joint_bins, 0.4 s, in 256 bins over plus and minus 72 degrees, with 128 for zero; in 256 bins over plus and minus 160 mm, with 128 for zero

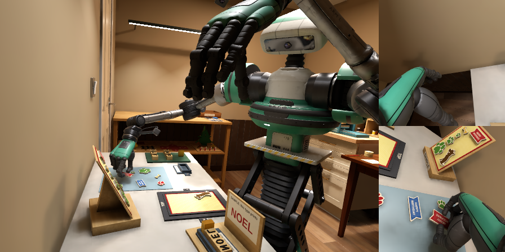R joints 10 62 -14 91 80 -52 -32, 476 -390 25, 0 0 -100, 85 53 0, 11, tips 17 28 106, 18 64 108, 6 44 65, -10 41 58, -21 40 53. L joints 85 23 -45 73 45 -96 31, 632 150 379, 0 -1 -100, -100 0 0, 96, tips 15 12 123, 21 -106 124, 4 -106 125, -13 -107 122, -28 -104 102. Torso joints 329. Base. Camera 897 356 382, -70 -70 -17, -71 70 8

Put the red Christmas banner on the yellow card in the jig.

142 120 120 124 142 104 86 0 128 128 128 128 128 128 128 129 127 127 129 127 128 129 127 128 128 128 128 128 128 128 255 128 128 128 128 128 128 128 128 128 128 128 128 128 128 128 128 128 128 128
